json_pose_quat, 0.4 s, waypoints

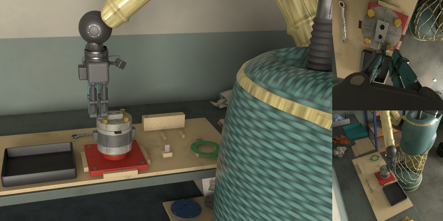R 636 56 199, 0 1 -100, -89 46 0, 19. Base. Camera -247 658 642, 66 -65 -38, -69 -72 3
{"arm": {"position": [0.636, 0.056, 0.199], "rotation": [0.000, -0.519, 0.855, 0.003], "gripper": 0.019}, "base": [0.000, 0.000, 0.000]}

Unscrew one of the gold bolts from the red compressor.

{"arm": {"position": [0.624, 0.058, 0.194], "rotation": [0.002, -0.742, 0.670, 0.003]}}
